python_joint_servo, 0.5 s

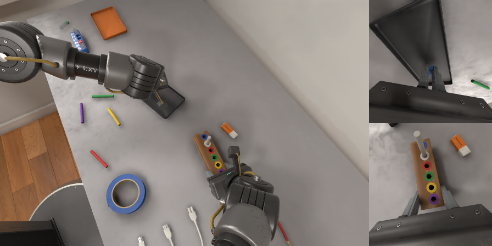R joints 86 27 -124 57 -31 34 59, 673 -246 25, 11 49 -87, 98 -22 0, 50. L joints 84 -19 -148 30 -68 26 40, 659 123 24, 11 36 -92, -96 30 0, 9. Torso joints 742. Camera 510 -297 662, 25 34 -91, 81 -58 0
right.servo_j([1.502, 0.480, -2.165, 0.994, -0.538, 0.589, 1.030])
right.gripper.move(0.050)
left.servo_j([1.469, -0.333, -2.579, 0.519, -1.184, 0.454, 0.701])
left.gripper.move(0.009)
torso.move(0.742)

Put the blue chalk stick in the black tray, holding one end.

right.servo_j([1.503, 0.482, -2.163, 0.996, -0.537, 0.589, 1.030])
right.gripper.move(0.040)
left.servo_j([1.457, -0.335, -2.559, 0.486, -1.207, 0.442, 0.673])
left.gripper.move(0.026)
